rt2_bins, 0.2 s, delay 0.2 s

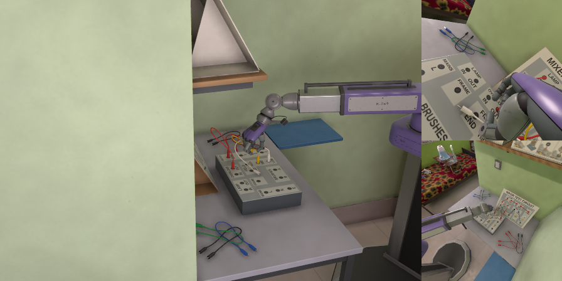R 591 -427 954, -5 0 -100, 100 -5 -5, 8, tips 17 28 104, 18 67 105, 6 36 87, -9 31 78, -19 32 71. Base. Camera 1762 848 1928, -53 -71 -47, -80 60 0

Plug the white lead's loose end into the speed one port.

0 128 128 123 128 128 128 232 128 128 128 128 128 128 128 128 128 128 128 128 128 128 128 128 128 128
